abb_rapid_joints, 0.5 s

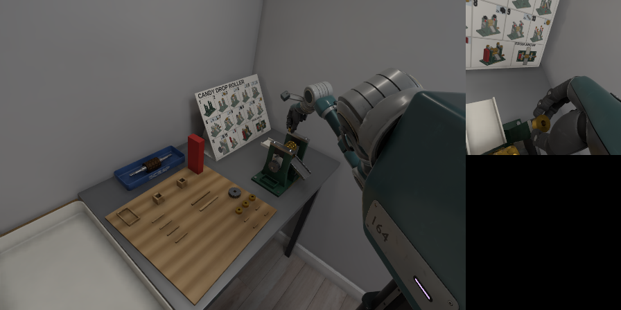R joints -38 16 91 100 28 -76 22, -65 -687 197, 1 0 -100, -11 -99 0, 16, tips 15 31 124, 24 61 126, 6 65 126, -9 41 58, -21 41 53. Torso joints 845. Base. Camera 351 146 703, -18 -78 -60, -98 14 11
MoveAbsJ [-38.4,16.3,91.2,99.7,28.1,-76.0,21.9], vmax, fine, tool0;
g_MoveTo 16.5;
Set_thumb [14.8,31.5,123.5];
Set_index [23.8,61.2,125.7];
Set_middle [5.9,64.6,126.2];
Set_ring [-9.5,40.9,57.9];
Set_little [-20.9,40.6,52.7];
Set_torso [845.4];
Set_base [0.0,0.0,0.0];

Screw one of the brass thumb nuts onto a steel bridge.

MoveAbsJ [-27.8,22.0,87.1,98.8,-0.8,-95.6,55.1], vmax, fine, tool0;
g_MoveTo 1.6;
Set_thumb [17.6,41.5,121.4];
Set_index [22.4,53.6,122.7];
Set_middle [6.0,52.0,121.4];
Set_ring [-10.1,43.7,55.3];
Set_little [-20.9,41.6,50.7];
